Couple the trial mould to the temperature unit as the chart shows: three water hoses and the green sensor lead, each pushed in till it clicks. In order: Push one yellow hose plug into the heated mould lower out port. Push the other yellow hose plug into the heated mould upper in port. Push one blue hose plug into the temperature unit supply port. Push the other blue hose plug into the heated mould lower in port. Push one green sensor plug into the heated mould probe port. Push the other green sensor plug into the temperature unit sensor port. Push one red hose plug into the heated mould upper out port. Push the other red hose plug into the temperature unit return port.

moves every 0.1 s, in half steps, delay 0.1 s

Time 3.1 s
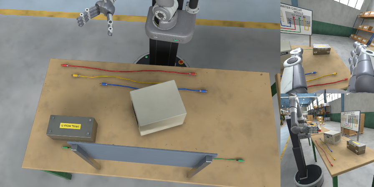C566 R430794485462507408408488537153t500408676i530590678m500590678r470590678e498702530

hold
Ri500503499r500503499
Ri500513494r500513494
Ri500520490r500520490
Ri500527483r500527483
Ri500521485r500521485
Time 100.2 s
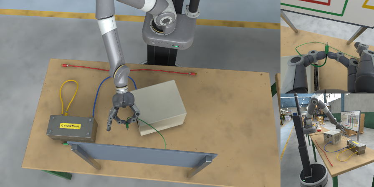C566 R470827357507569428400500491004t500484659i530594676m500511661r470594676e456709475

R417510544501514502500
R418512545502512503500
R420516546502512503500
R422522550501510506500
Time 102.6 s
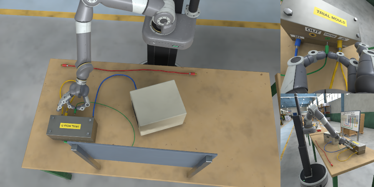C566 R393866388470570435406466506004t500484659i530593677m500511661r470593676e435738488

Ri500499501r500499501
Ri500501500r500501500
R502500499
hold
hold
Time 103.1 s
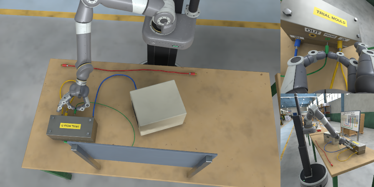C566 R393866388470570435406466506004t500484659i530593677m500511661r470593677e435738487

hold
R499500498502500499500
R500500496
R499498491503500501500
R499498491504500500500
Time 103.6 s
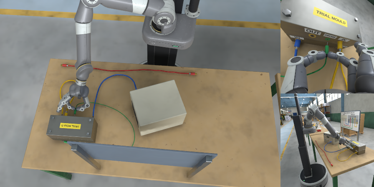C566 R393866387470571436406466506004t500484659i530593677m500511661r470593677e435737485

R499498491504502500500
R499498491
R499498494
R500500496
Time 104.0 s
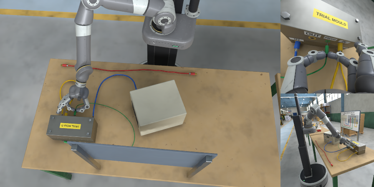C566 R393866385470572438406466506004t500484659i530593677m500511661r470593677e436736482

R499500494
R500500493
R501500495
R501498495
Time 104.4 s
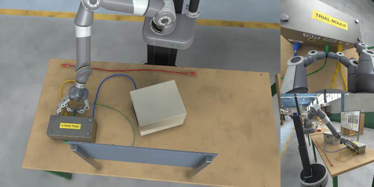C566 R393866384470572438406466506004t500484659i530593677m500511661r470593677e437736480

R500500493
R499500491t500509494i500502499m500486492r500501499
R499500491t500511493m500484490
Rt500512492m500482488
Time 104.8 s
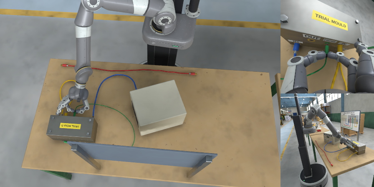C566 R392866384470572438406466506004t500484659i530594677m500511661r470594677e437736480

Rt500514491m500480487
Rt500515490m500478485
Rm500477484
hold
R500500493t500516489
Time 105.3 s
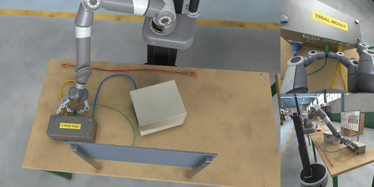C566 R392866383470572438406466506004t500484659i530595676m500511661r470594676e437736479

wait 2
R502500499
hold
R503500501t500515490i500499500m500478485
Rt500511492i500497501m500483489r500498501
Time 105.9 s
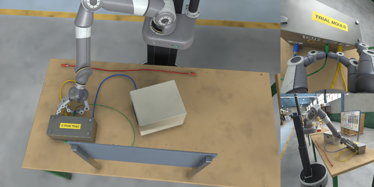C566 R393866383470572438406466506004t500484659i530595676m500511661r470594676e437736479

R502500499t500508494m500489493r500497502
R501500497i500499501r500499501
R500500496i500501500
Rt500509494m500487493r500502499
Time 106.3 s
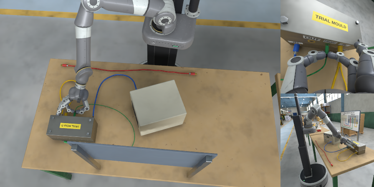C566 R393866383470572438406466506004t500484659i530593677m500511661r470593677e437736479

Rt500510493i500501499m500485491
Rt500511493m500483490
Rt500513492m500481488
Rt500514490i500501500m500479486
Rt500508495m500487493
R501498497t500501500i500499500m500499500
Rt500498500i500499500m500501500
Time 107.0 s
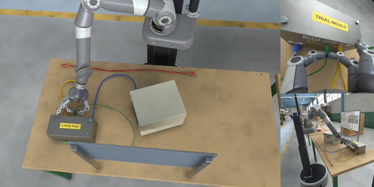C566 R393866383470572438406466506004t500484659i530595676m500511661r470594676e437736479

Rt500497500m500503500
Rt500495500m500505500
Rt500498500i500513494m500505500r500513494
Rt500500499i500517491r500520489
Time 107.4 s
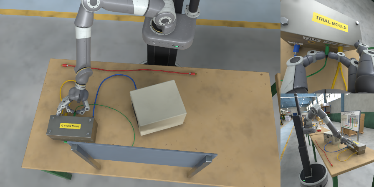C566 R393866382470572438406466506011t500480659i530594676m500514661r470595676e437736479

Ri500520488r500522486
Ri500518488r500514490
Ri500514490r500511491
R499502503m500500499r500507494
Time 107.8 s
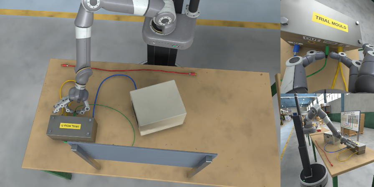C566 R393866383470572438406466506013t500481658i530619662m500517661r470618662e437736479

R501504509500502500500i500504497
R502504511i500502498
R502504511500502500500r500501499
R501506509500502500500i500501499r500501499
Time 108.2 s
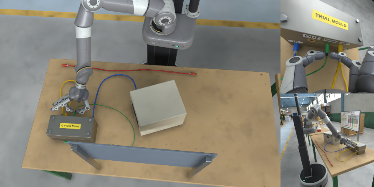C566 R393866384469572438406466507013t500481658i530623659m500517660r470624658e437736480

Ri500504496
R501500502
Rt500503500i500503497m500497500
Rt500505500m500495500
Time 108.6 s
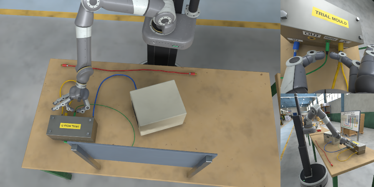C566 R393867385469572438406466507012t500481658i530622659m500517660r470624657e437736480

hold
Rt500504500m500495500
Rt500504500m500495500
Rt500504500m500495500
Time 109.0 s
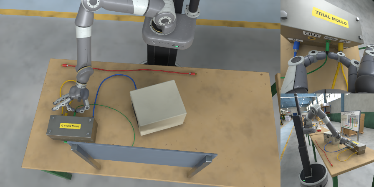C566 R393867385469572438406466507002t500486658i530621660m500511660r470624657e437736480

Rt500501500m500499500
Rt500504497i500502498m500492495r500498502
Rt500510493i500498501m500483489r500494505
Rt500515490i500495504m500476483r500493506
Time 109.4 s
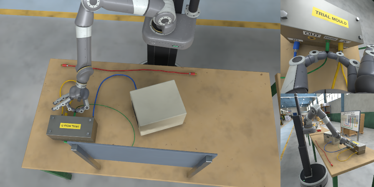C566 R393867385469572438406466507000t500487658i530620661m500510661r470624658e437736480

Ri500494505m500476484r500492506
Ri500495504r500492506
Ri500496503r500492506
R502498499m500476483r500492505
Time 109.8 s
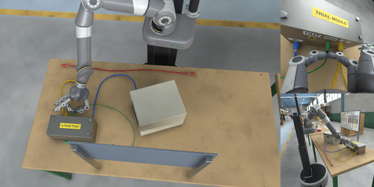C566 R393867386469572438406466507000t500487658i530612668m500510661r470614665e437736480

R502496496i500497502r500492505
R502496492r500492505
R500496488r500492505
R501496486r500492504
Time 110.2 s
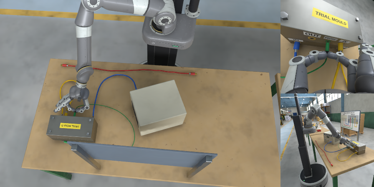C566 R393866385469572439406466508000t500487658i530608670m500510661r470604672e437735479

R501496481i500499501r500494503
R501498478r500495502
R502498476
R502498476
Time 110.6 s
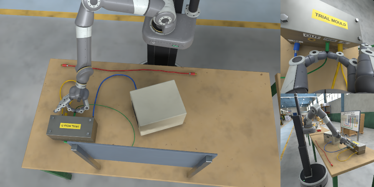C566 R393866384469572439406466508000t500487658i530607671m500510661r470596675e437735478

R502500480
R503498485
R502500487
R501500490
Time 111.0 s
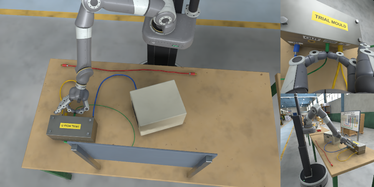C566 R393866383469573439406466508000t500487658i530606672m500510660r470595676e437735477

R501502495
R501502497
R500502500
R501502502
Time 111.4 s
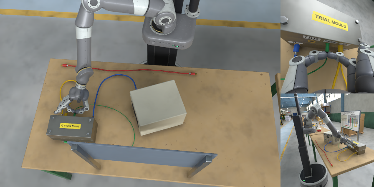C566 R393866383469572438406466507000t500487658i530606672m500509661r470595676e437735478

hold
hold
R501502502t500509495m500486492
Rt500501499i500501500m500498499
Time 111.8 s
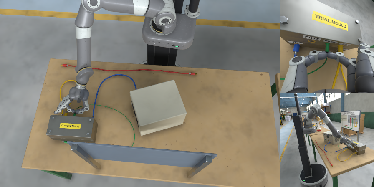C566 R393866383469572438406466507000t500487659i530606672m500509661r470595676e437735478

Rt500498500m500501500
Rt500497500m500503500
Rt500495500i500500501m500504500
Rt500493500i500504498m500508500r500507497
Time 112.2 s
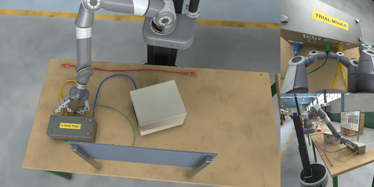C566 R393866384469572438406466507004t500485659i530607671m500512661r470595676e437735479

Rt500491500i500510493m500510500r500518490
Ri500513491m500508499r500520488
Rt500496499i500509493r500516489
Ri500505496r500512491
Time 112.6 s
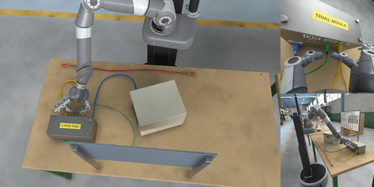C566 R393866384469572438406466507021t500477658i530615665m500521660r470615664e437735479

Ri500505496r500509493
Ri500506495
R500498500
R501496502i500505496r500501499
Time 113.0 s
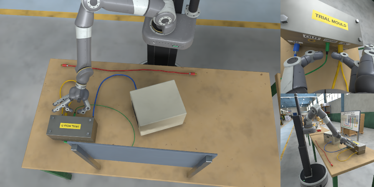C566 R393866384469572438406466507022t500476657i530617663m500522660r470624657e437735479

R503490505
R506480510i500505496
R510468513i500505496
R517460513501502497500
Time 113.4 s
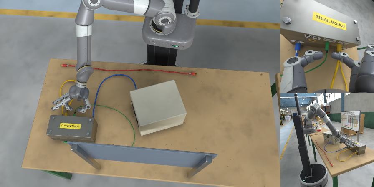C566 R394862386469572438406466508023t500476657i530622659m500522660r470625657e439731481

R526456506500506493500
R538456494503508489500i500502498
R552460479504512484500
R563468461506516478500i500503497
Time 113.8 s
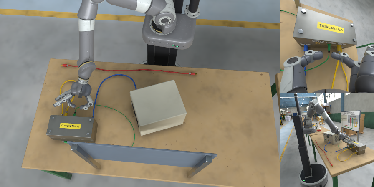C566 R402853385471576441405473513023t500476657i530622659m500522660r470625657e446720478

R569476451507520475500
R572482445509522476500
R572488445510522478500
R567492448511520480500
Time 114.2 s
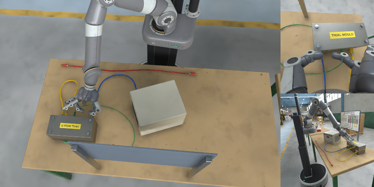C566 R418849374477583450405490528023t500476657i530622659m500522660r470625657e460711460

R562494452511518482500
R561496453512520484500
R561498453513520486500e581492421
R563500454513520486500e574500432
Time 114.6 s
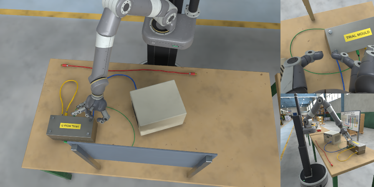C566 R432848363481590460409500542023t500476657i530622659m500522660r470625657e476708443

R565504453515522487500e575508434
R574508448517526486500e576516431
R582514441518528487500
R583522440518526487500
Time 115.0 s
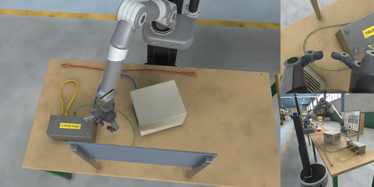C566 R448850352486595474419504559023t500476657i530622659m500522660r470625657e492711428

R582532441518526487500
R576542444519526489500
R568552447516524491500
R560560452512520493500
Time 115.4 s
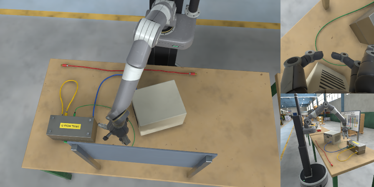C566 R465859340491599489433502574023t500476657i530622659m500522660r470625657e505724413

R547564461509516492500
R538564469506512494500
R524556477502508496500
R513544483e494540482
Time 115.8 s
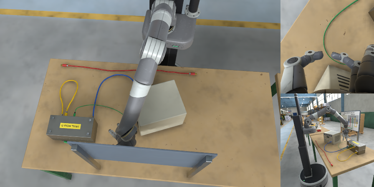C566 R473872333494600496441500581023t500476657i530622659m500522660r470625657e509739404

R504530491500500500500e492526491
R501520495
R503512498
hold
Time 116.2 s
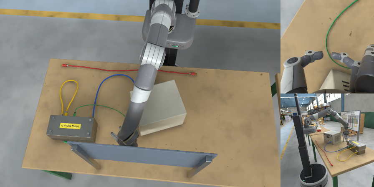C566 R474878331494600496441500581023t500476657i530622659m500522660r470625657e508743402

hold
hold
hold
R500506500
R498514501500498500500
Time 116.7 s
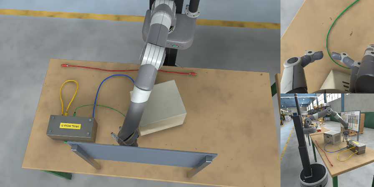C566 R474878331494600496441500581023t500476657i530622659m500522660r470625657e508744402

R498526501500496500500
R498534501500496500500
R498536501500496500500
R498530501
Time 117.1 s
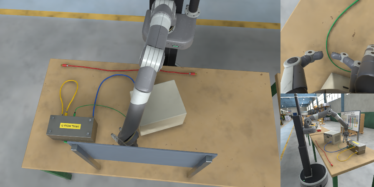C566 R474884331494600496439500579023t500476657i530622659m500522660r470625657e507749401

R498524501
R500516500
R500510500
R500506500
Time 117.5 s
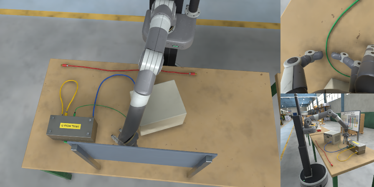C566 R474889332494600496438500579023t500476657i530622659m500522660r470625657e506752400

Rm500500501
Rt500500501
Rt500504501i500502498m500497501
Rm500496501
Rt500504500m500496500
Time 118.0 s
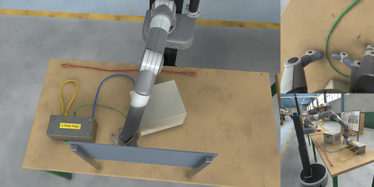C566 R474889331494600496438500579017t500479658i530622660m500519660r470625657e506752400

Rt500503500m500495500
Rt500503500
Rm500496501
Rt500503501m500496501
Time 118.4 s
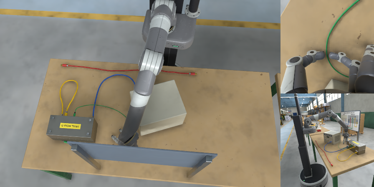C566 R474889331494600496438500579009t500482657i530621660m500514659r470625657e506752400

Rt500503501m500496501
Rt500504500m500495500
Rt500504500m500495500
Rt500504500
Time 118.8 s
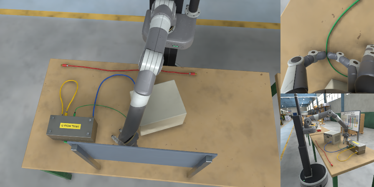C566 R474889331494600496438500579000t500486657i530621660m500509660r470625657e506752400

Rt500504501m500497501
Rm500495500
Rt500504500
Rt500503498m500495497r500499501
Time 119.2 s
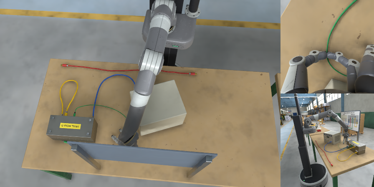C566 R474888331494600496438500579000t500488659i530621660m500508661r470625657e506751400

Rt500508494i500499500m500486491r500495505
Rt500513491i500496503m500479485r500493506
Rt500515490i500494505m500477483r500492507
Ri500494504m500477484r500490508
Ri500494504r500490508
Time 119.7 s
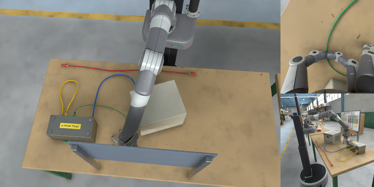C566 R473888332494600497438499579000t500488658i530615665m500507660r470620661e507752400

Ri500494504r500490508
Ri500492505r500490507
Ri500492505
Ri500492505
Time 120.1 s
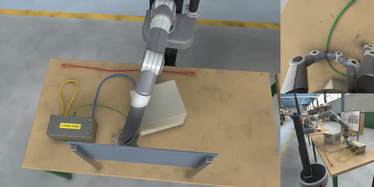C566 R473888332493600498439498579000t500488658i530612667m500507660r470617664e507752400

Ri500492505
R505502497i500492505
R505496497i500492505
R503490498i500492505r500492505
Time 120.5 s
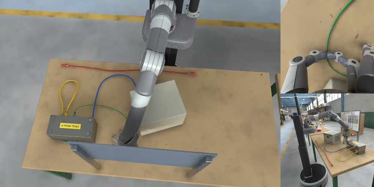C566 R473888332493600498439497579000t500488658i530609669m500507660r470615665e508751400

R502480499i500493504r500492505
R499472503496498498500i500495503r500492505
R498462504i500496502r500492505
R498458504r500492505
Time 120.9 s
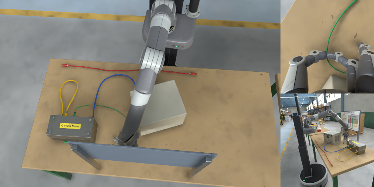C566 R474883332494600496438500578000t500488658i530601674m500507660r470605671e507746402

R498462504498498501500r500494503
R498470504i500498501r500497501
R498476501
R501486502r500498501
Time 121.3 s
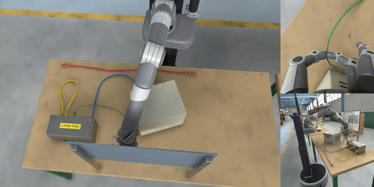C566 R473875333494600494437500578000t500488658i530598675m500507660r470598675e508740404

R501492502i500499500r500496501
R500498500
Ri500499500
Ri500497501
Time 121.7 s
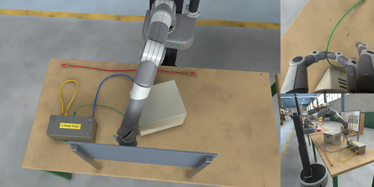C566 R473874333494600495437500578000t500488658i530597675m500507660r470594676e508739404

R500498500
R501490502
R500482504498498501500
R501468506498496504500
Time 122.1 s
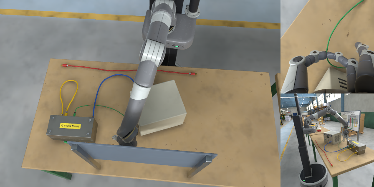C566 R473872333494600494437500578000t500488658i530594676m500507660r470594676e508737405

R502452508498496504500
R502434511498494504500
R499422514496492505500
R500416516496492505500e507434540
